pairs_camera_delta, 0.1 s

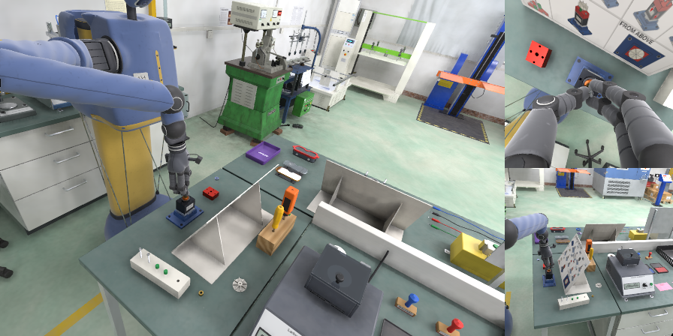R -267 82 1024, -2 83 56, -17 55 -82, 0, tips 0 -9 176, 15 10 178, -15 5 176. Base. Camera 826, 15 -81 -57

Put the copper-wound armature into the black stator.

position x=-1 y=+2 z=+0 rotation rx=+0.0 ry=+0.0 rz=-0.1 thumb thumb_x=+0 thumb_y=+8 thumb_z=-3 index index_x=+0 index_y=-12 index_z=-6 middle middle_x=+0 middle_y=-1 middle_z=+0
